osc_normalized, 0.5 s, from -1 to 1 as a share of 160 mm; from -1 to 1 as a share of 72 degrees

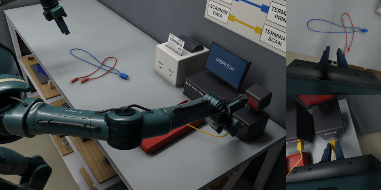R 660 -518 55, 60 -6 -80, -9 -100 0, 14. L 455 265 182, 29 -14 -95, 0 -99 14, 24. Base. Camera -53 -878 754, 52 60 -61, 77 -63 3

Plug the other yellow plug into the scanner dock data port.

[0.077, -0.012, 0.000, 0.000, 0.000, 0.000, 1.00, 0.000, 0.000, 0.000, 0.000, 0.000, 0.000, 0.57, 0.000, 0.000, 0.000]
